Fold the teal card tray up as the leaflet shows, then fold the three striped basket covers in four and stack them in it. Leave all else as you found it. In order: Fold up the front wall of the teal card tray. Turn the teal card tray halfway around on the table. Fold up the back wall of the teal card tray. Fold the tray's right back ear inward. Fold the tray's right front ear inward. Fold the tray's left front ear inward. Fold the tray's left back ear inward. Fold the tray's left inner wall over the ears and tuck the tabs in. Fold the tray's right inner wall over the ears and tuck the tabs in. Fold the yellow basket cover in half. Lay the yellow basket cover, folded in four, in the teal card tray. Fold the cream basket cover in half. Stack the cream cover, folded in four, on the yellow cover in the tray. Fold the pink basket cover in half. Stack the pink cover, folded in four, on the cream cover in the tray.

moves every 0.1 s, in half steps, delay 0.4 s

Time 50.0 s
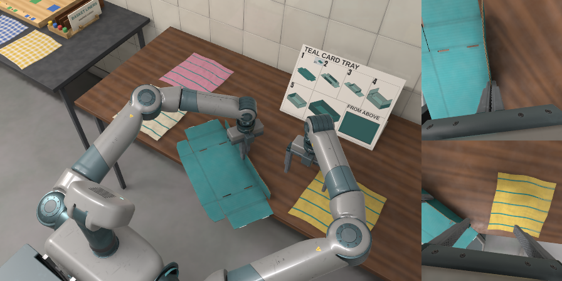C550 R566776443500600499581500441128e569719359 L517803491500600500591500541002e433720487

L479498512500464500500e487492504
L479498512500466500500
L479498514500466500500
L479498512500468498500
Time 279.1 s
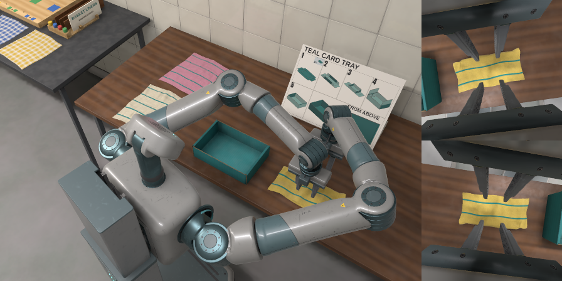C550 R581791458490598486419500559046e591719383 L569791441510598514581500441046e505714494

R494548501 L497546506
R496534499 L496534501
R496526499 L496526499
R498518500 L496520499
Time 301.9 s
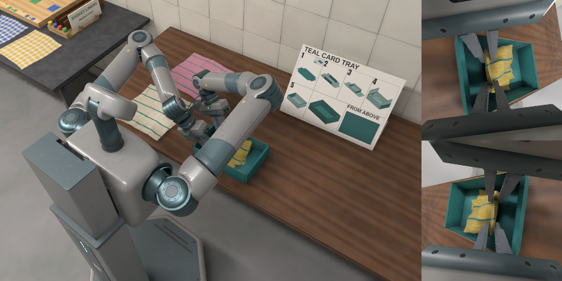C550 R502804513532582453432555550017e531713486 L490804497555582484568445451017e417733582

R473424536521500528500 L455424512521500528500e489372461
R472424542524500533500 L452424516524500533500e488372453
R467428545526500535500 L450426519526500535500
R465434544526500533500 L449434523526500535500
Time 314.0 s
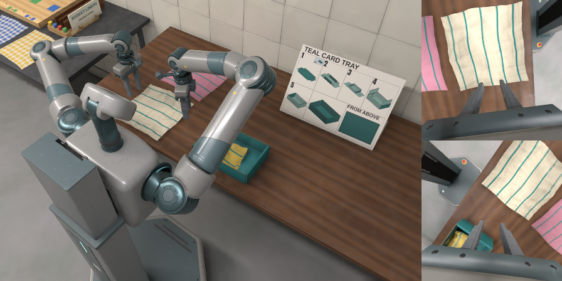C550 R461780532501600499514501599046e521688478 L401794580500600500441500419046e317741583

R462544531502536502500e429492530 L501518496
R472548521502530500500e423480520 L499518496
R479552516502524500500e421478518 L499516496
R486562510502516500500e429488521 L498516498
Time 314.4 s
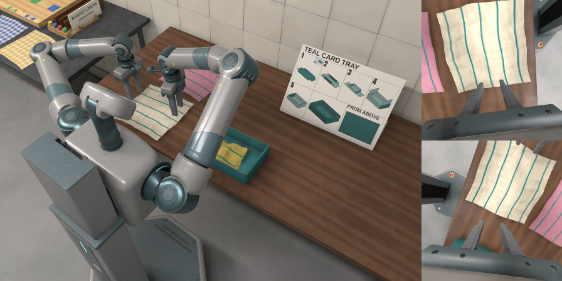C550 R450786542501600499538500592046e509689489 L400798580500600500441500419046e317742583

R493566507502510500500e441500524 L500516498
R497560504502506500500e459508523 L500520498
R498546500e474512520 L503526496
R498532498e485512515 L501526496
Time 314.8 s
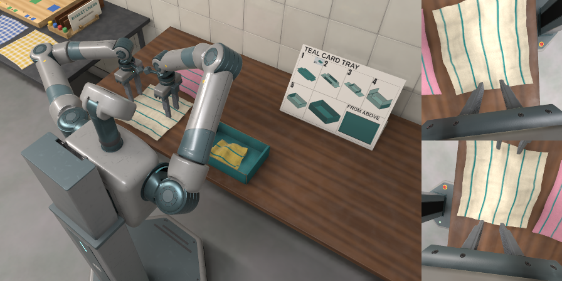C550 R445794546500600499554500584046e496687493 L400801580500600500441500419046e316744583

R499522496e492514513 L501522496
R501516496e494512509 L500516498
R500512498e495510507 L500512498
R500506498e497508506
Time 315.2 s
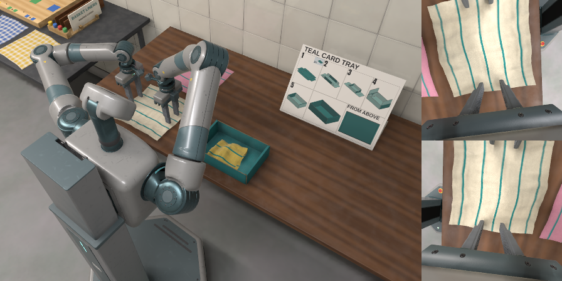C550 R443806548500600500559500581046e487687496 L400805580500600500441500419046e316745583

R500504498e497506506
hold
hold
hold
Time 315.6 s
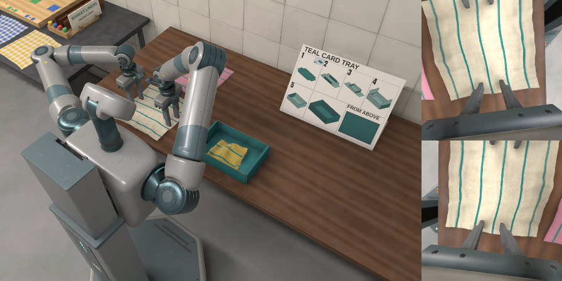C550 R443809548500600500559500581046e486688497 L400809580500600500441500419046e316747583

R500504498500500500490 L500502498500500500490
R500504498500500500490 L500502498500500500490
hold
R500504498500500500503
R500504498500500500493 L500502498500500500493
R500504498500500500490
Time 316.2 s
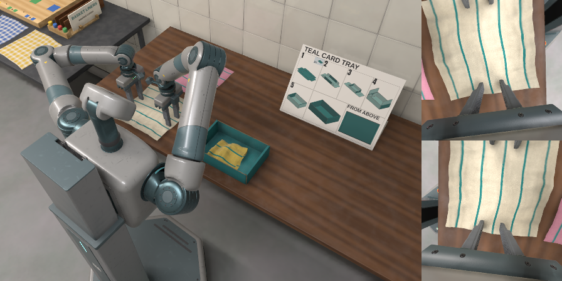C550 R443809548500600500559500581037e486688498 L400809580500600500441500419039e316747583

R500504498500500500490
hold
R500504498500500500495 L500502498500500500492
hold
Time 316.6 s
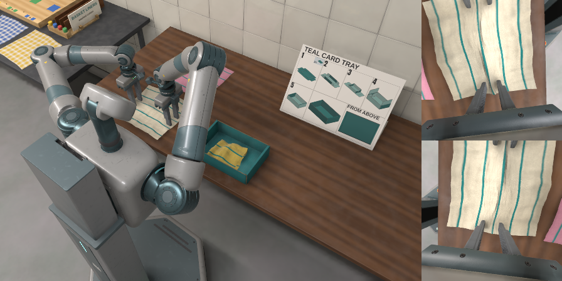C550 R443809548500600500559500580039e486688498 L400809580500600500441500419030e316747583

L500502498500500500503
hold
R501504496502498500491 L500502498500500500492
L498502498500500500490
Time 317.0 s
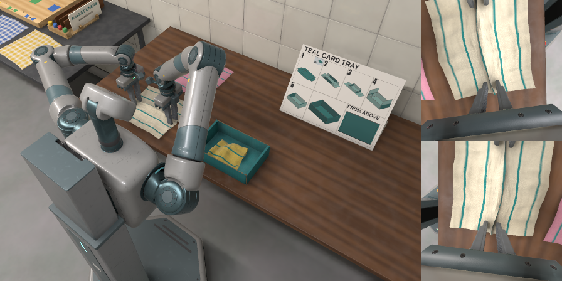C550 R443809548500600500559500580024e486688498 L400809580500600500441500419023e316747583

R501504496500500500503 L498502498500500500490
hold
R500504498500500500492 L500502498498500500492
R498504498500500500491 L500502498500500500492
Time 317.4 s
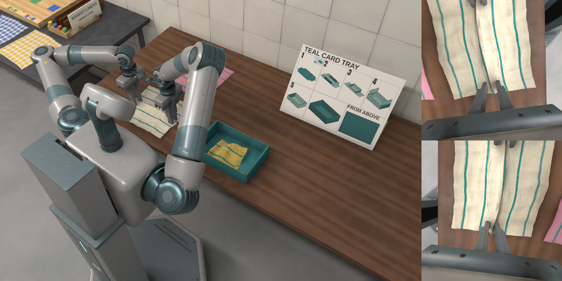C550 R443809548500600500559500581015e486688498 L400809580500600500441500419025e316747583

R499504496500500500492
R500504498 L500502498500500500495
hold
hold
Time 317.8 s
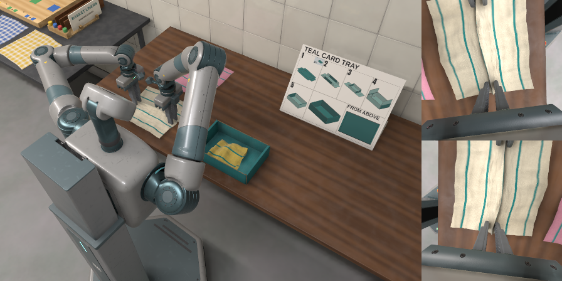C550 R443809548500600500559500581016e486688498 L400809580500600500441500419006e316747583

hold
hold
hold
hold
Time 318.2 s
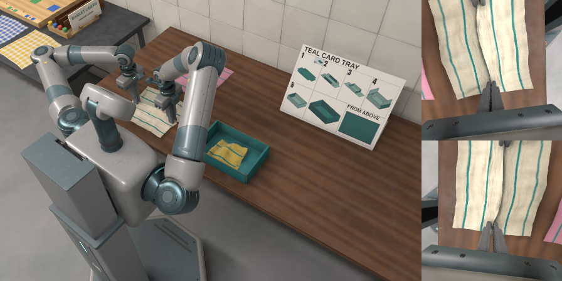C550 R443809548500600500559500580008e486688498 L400809580500600500441500419002e316747583

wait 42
R501488496 L498488498
R501472496 L498470498
R500454498502500500495 L500454498e502482500
R499444496 L501442496e508474501
R501438496500500500500 L501438496
R501436496 L501434496
R503432494 L503432493
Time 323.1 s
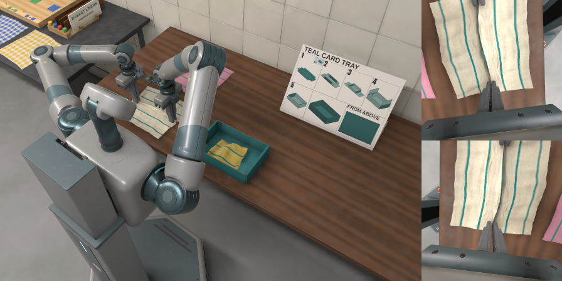C550 R443807548500600500559500581006e486687497 L400807580500600500441500419002e316746582

R506428491 L506428489
R509428485 L509430485
R512434480 L511432484
R513444476 L514444480
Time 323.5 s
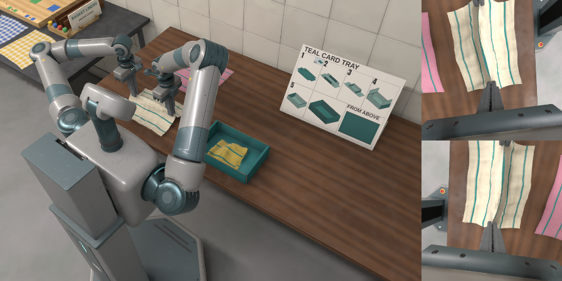C550 R443797548500600500559500581002e488682493 L400796580500600500441500419002e316742583

R515456472e506470467 L515454474
R517464464e499464463 L517464464
R521472455e499462459 L519470455
R522478449e498462457 L520478449
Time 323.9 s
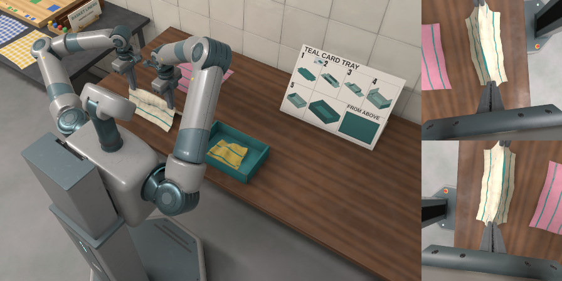C550 R445785546500600500559500581002e490676487 L402784578500600500441500419002e319738584

R521484451e494464458 L522484449
R515490464e491476472 L515490464
R508494481
hold
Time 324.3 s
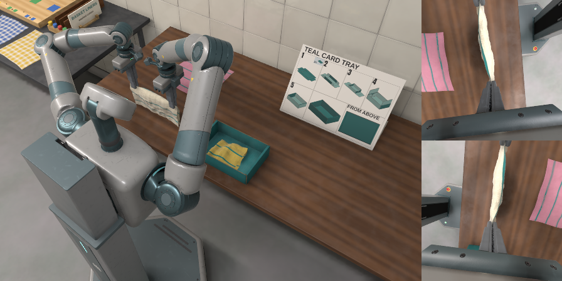C550 R447779541500600500559500581002e490670480 L404779573500600500441500419002e324734585

hold
hold
hold
hold
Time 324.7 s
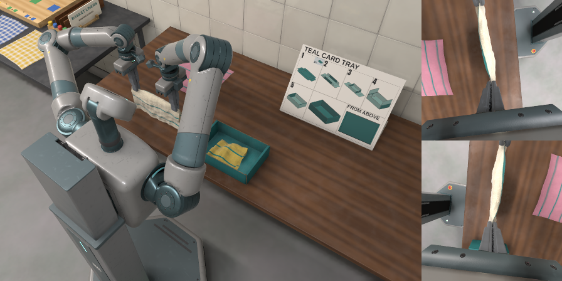C550 R450777534500600500559500581002e489665473 L407777566500600500441500419002e328731587

R503498496
hold
hold
hold
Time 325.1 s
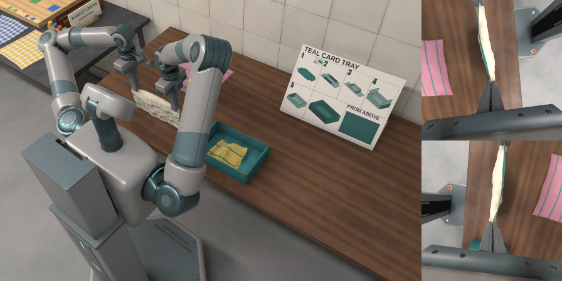C550 R450777534500600500559500581002e489665473 L407777566500600500441500419002e328731587

hold
hold
hold
hold
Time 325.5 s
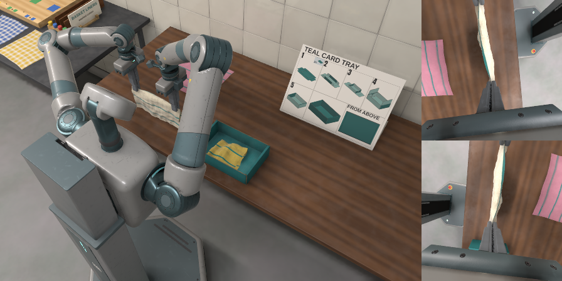C550 R451777534500600500559500581002e490665473 L407777566500600500441500419002e328731587

hold
hold
hold
hold
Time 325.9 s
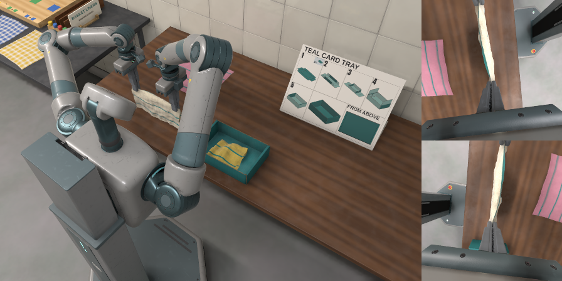C550 R451777534500600500559500581002e490665473 L407777566500600500441500419002e328731587

hold
hold
hold
R499510496 L499510496500500502500
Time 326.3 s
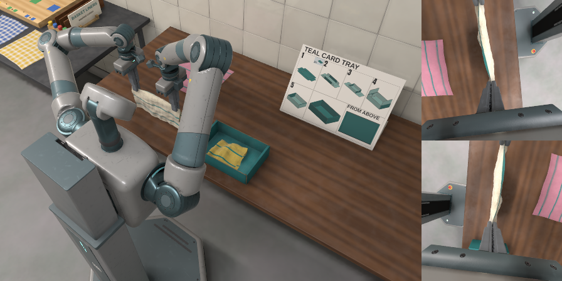C550 R451777534500600500559500581002e490665473 L407777566500600500441500419002e328731587

R499522496498500502500 L499522496497500504500
R502530500493500505500 L502530500493500507500
R509528508488500510500 L509528508488500508500
R517524517483500513500 L517524519484500511500
R524522525481500515500 L523522527483500513500
